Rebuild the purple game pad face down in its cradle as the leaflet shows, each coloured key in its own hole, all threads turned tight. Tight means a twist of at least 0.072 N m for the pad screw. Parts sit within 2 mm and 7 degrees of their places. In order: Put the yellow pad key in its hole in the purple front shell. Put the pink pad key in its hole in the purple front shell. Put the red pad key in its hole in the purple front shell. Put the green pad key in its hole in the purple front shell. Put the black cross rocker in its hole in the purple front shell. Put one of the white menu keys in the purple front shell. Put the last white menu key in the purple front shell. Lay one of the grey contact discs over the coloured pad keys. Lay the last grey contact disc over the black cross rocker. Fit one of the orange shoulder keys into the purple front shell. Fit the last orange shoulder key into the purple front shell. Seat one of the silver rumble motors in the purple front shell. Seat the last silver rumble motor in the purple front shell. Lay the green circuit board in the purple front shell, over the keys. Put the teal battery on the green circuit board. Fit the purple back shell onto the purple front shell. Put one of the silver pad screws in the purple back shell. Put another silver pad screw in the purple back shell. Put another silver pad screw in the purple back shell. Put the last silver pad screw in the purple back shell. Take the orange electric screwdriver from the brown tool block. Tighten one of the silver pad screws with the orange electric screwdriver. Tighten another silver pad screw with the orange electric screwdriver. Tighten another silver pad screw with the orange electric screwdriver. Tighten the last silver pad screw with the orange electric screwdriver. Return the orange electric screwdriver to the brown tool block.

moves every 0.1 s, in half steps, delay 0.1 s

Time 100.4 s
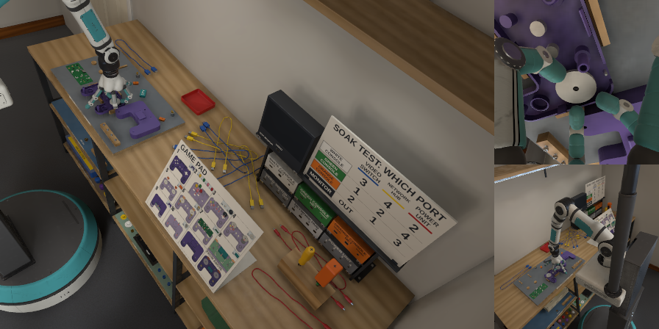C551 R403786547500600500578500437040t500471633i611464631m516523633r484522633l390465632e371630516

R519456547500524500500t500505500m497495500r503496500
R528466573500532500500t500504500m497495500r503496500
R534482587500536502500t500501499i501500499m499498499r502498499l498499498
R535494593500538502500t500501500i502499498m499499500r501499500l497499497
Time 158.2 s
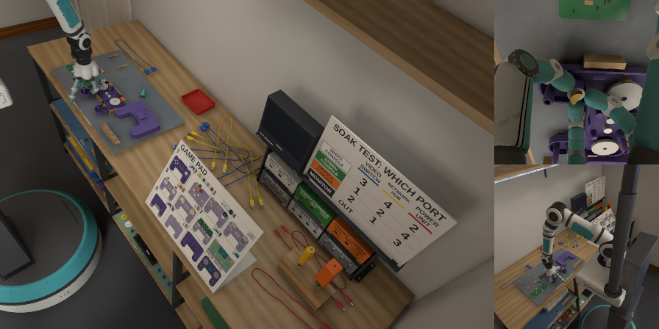C551 R373788562500600500598500480018t500483633i603467637m510513633r490513633l397467638e355631530

hold
Ri504498497l496498497
Ri507497494l493497494
Ri508497493l492497493
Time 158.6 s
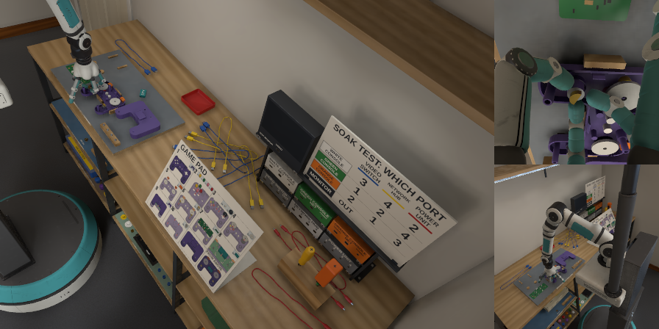C551 R373788562500600500598500480022t500481633i606466636m511515633r489515633l395466636e355631530

Ri504498496l493498494
Ri504499496
Ri503499497
hold
R500498498500496500500i503499498
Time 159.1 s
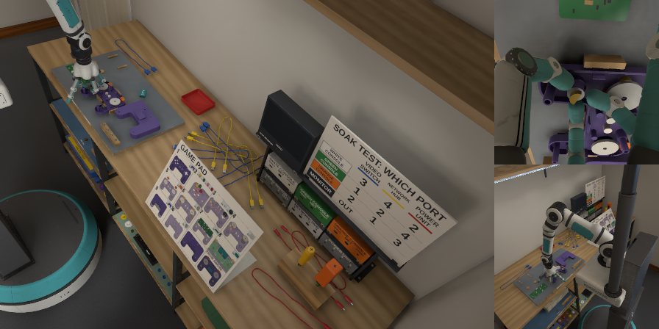C551 R373788562500600500598500480022t500481633i609465633m512515633r489515633l388464630e355631530

R500498496500476500500i504499496
R500498496502458500500i503499497
R500498498502452500500
R500498498500458500500t500502500m498499500r502498500
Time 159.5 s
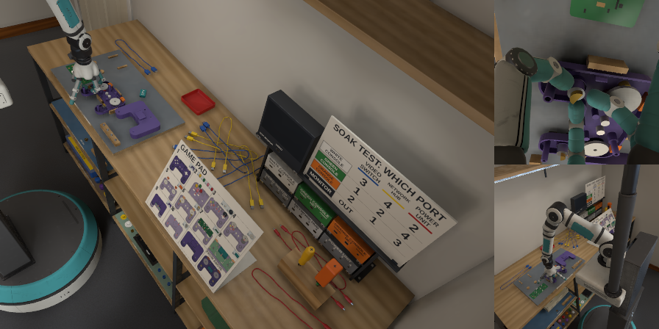C551 R373788562500600500600500502022t500481633i612464629m512515633r489515633l388464630e355630529

R500498498500476500500t500505500m496496500r504496500
R500498498500492500500t500505500
Rm497495499r504495499
Rt500502499m500499499r501498499
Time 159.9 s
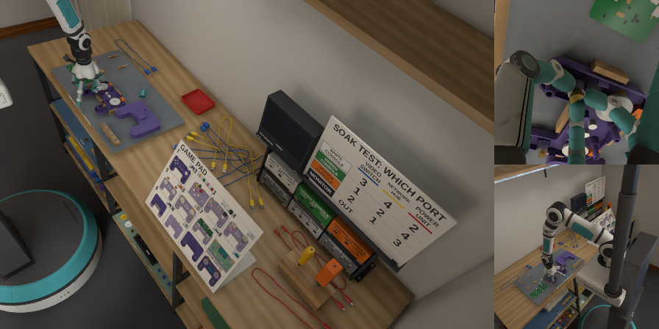C551 R373788562500600500598500518015t500485634i613463629m509513633r491513634l388464630e355630529

Rt500503497i496501503m499498498r501497497l503501502
R500498496500504500500i494502505r501498497l504501504
R500498496500526500500i494502505l506502505
R500498498500550500500i495501504l506502505
